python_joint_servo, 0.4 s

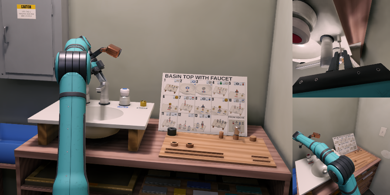R joints -7 22 68 -34 102 109, 838 -25 1028, -16 -57 -81, 97 -26 0, 14. Base. Camera -841 -192 1328, 98 -2 -21, -2 -100 3
arm.servo_j([-0.124, 0.387, 1.192, -0.590, 1.787, 1.895])
arm.gripper.move(0.014)
base.move(0.000, 0.000, 0.000)

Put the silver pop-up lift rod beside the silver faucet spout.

arm.servo_j([-0.124, 0.387, 1.193, -0.590, 1.787, 1.895])
arm.gripper.move(0.025)
